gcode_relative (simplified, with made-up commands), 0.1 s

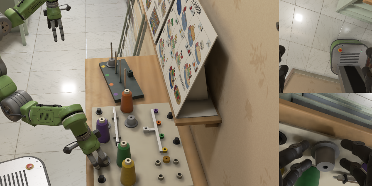R 383 -537 35, 31 2 -95, -8 100 0, 50, tips 18 -33 147, 18 33 147, -18 32 147, -18 -32 146. L 427 308 127, 0 0 -100, 0 -100 0, 126, tips 18 74 147, 18 -74 147, -18 -74 147, -18 74 147. Base. Camera 123 -1537 1144, 31 73 -61, 92 -38 1

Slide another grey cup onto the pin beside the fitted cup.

T1 G91 G1 X0.0 Y0.0 Z0.0 A0.0 B0.0 C0.0 S32.4
T1 M100 (thumb) 0.0 4.7 0.0
T1 M100 (index) 0.0 -4.7 0.0
T1 M100 (middle) 0.0 -4.7 0.0
T1 M100 (ring) 0.0 5.1 0.0
